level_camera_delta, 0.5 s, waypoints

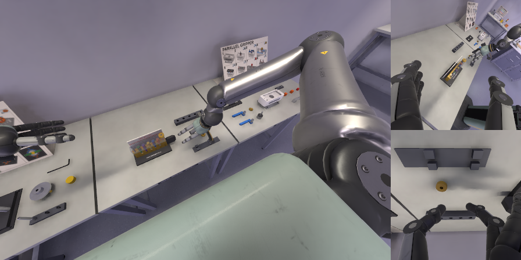R 15 579 410, -21 91 37, -85 1 -53, 39, tips 0 -29 145, 23 103 129, 0 28 147, -23 102 129. L -420 345 230, 63 52 58, 78 -39 -49, 126, tips 0 76 145, 23 -74 147, 0 -74 147, -23 -74 147. Base. Camera 653, 0 82 58, 100 0 0

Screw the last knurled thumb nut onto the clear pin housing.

R533526511508508506501t500500500i500500501m500500500r500500500 L500500500 B500500500
